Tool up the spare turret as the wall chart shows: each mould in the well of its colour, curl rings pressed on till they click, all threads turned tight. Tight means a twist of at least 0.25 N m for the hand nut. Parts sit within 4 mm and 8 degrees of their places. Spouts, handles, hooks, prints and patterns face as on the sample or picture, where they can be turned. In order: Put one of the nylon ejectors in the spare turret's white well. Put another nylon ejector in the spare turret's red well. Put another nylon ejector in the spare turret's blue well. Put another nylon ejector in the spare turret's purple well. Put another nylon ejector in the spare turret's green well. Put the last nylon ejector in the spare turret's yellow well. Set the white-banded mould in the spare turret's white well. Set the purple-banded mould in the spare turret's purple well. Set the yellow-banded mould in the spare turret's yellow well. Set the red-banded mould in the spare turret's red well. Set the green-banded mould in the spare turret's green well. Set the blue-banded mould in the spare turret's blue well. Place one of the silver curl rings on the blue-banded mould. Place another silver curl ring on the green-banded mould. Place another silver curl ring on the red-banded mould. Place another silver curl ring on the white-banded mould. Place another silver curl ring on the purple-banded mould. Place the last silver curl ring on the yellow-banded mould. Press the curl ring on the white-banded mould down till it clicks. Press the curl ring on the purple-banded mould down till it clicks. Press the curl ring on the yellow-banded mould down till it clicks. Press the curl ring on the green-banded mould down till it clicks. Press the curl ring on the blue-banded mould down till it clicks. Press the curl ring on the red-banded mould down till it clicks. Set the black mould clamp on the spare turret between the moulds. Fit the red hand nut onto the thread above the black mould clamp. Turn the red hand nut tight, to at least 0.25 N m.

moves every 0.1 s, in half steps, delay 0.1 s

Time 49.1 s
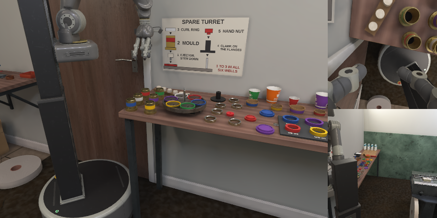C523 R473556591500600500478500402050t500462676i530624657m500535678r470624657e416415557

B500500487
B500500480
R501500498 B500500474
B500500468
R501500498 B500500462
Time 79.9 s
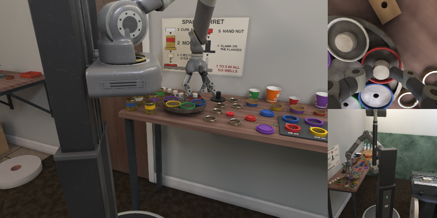C523 R541597532499600499597501525024t500473676i530595676m500521677r470594677e542455465

R500506500
R500502500
hold
hold
Rt500508498m500490497
R500498500t500501500m500499500
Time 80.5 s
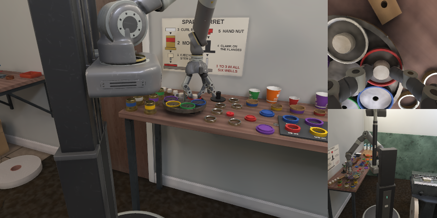C523 R541598532499600500597501525024t500473676i530595676m500521677r470594677e542456466

R500496500t500498500m500501500
R500496500t500497500m500502500
Rt500496500m500503500
R501498498
Rt500499500i500507497m500503500r500507497
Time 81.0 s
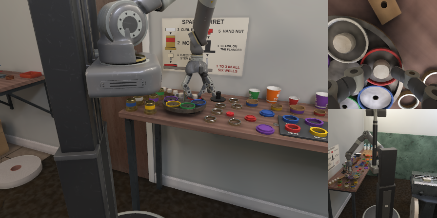C523 R541597532499600500597501525032t500470676i530595676m500524678r470594677e542455465

hold
Rt500501500
hold
R498500499r500501499
R497500501i500511493m500501500r500512492
Ri500515491r500515491
Ri500512492r500512492
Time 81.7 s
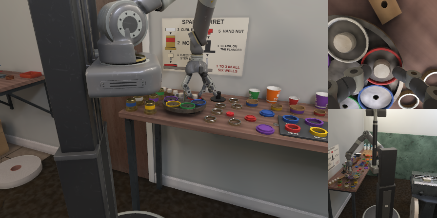C523 R541597532499600500597501525034t500470676i530604672m500527678r470604672e542455465

hold
Ri500504497
R499496502t500492500i500505496m500508500r500506495
R495486507i500506495r500510492
R485474524502498501500t500492500i500505496m500507500
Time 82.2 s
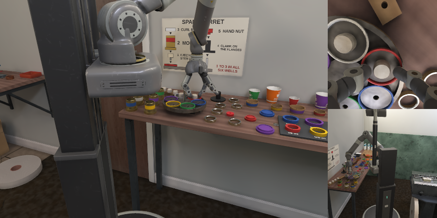C523 R541597533499600500597501525037t500469676i530615665m500529678r470611668e542455465

R472464549500496500500t500496500r500508493
R457468572500494500500i500505496r500508493
R446484591501490498500i500505496e474522555
R441500600501490498500i500505495r500507494e471538568
R439508601501490498500r500503497e465546575
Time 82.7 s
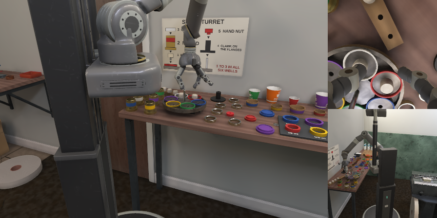C523 R532590548499600500596501530051t500462676i530620661m500536678r470619662e537456473

R443518594501490498500i500505496r500505496e464550572
R450534580501492498500e466556566
R465538557i500504496
R480528531502498501500i500501499r500504496
R493514513
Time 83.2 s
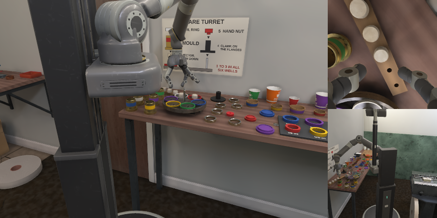C523 R518597571500600499593500536051t500462676i530625657m500536678r470622659e527470491

Rr500503497
Rr500504496
hold
Rr500503497
hold
R500502500t500504500m500495500
R500508500t500505500
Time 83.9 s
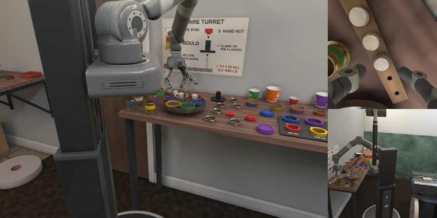C523 R517598573500600500593500537051t500462676i530625657m500536678r470621660e527472493

R500516500t500505500m500495500
R500522500t500505500m500495500
R500526500t500505500m500495500
R500524500t500505500m500495500
R500516500t500505500m500495500
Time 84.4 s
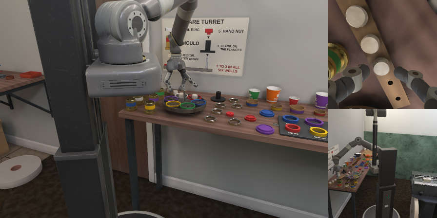C523 R517603573500600500593500537037t500468676i530625657m500529678r470621661e527475494

R500506500t500505500m500495500
Rt500505500m500495500
Rt500500499m500498500
Rt500505498i500498502m500492497r500503497
Rt500510497i500493506m500483494r500499501
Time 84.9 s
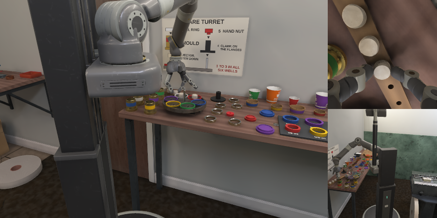C523 R517605573500600500593500537028t500473676i530625657m500524679r470621661e527476495

R501492498t500515495m500478491r500495504
R501480498i500492506r500493505
R501452498i500492506m500479492r500492506
R505426493i500492506r500492505
R514412471i500492505r500492505e511436457
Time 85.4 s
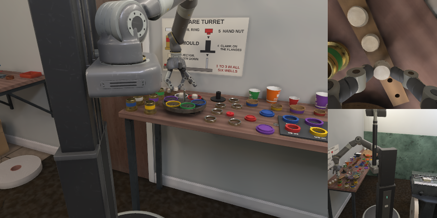C523 R517598573500600500593500537024t500474675i530614666m500522678r470612667e527473493

R525412447i500492505r500493504e519428441
R537424420498498499500i500492505r500493504e522422425
R544442399i500492505r500494503e526426414
R548468388i500493504r500494503
R552490385499498502500
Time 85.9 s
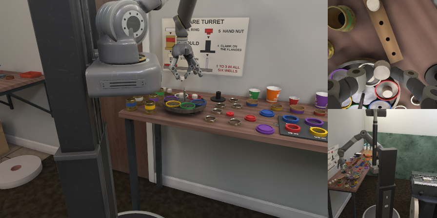C523 R526578553501600501593499538024t500474675i530602674m500522678r470601674e531452475

R552502383r500495502
R551508387497498501500
R547524392e523484436
R543542403
R534556429
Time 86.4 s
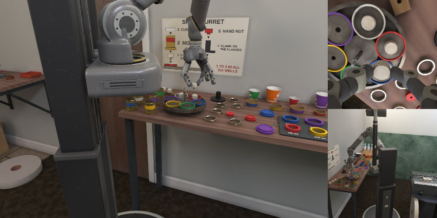C523 R540581523500600501592500539024t500474675i530599675m500522678r470595676e537442454

R520560456
R507544479
R502522494
R500508500
hold
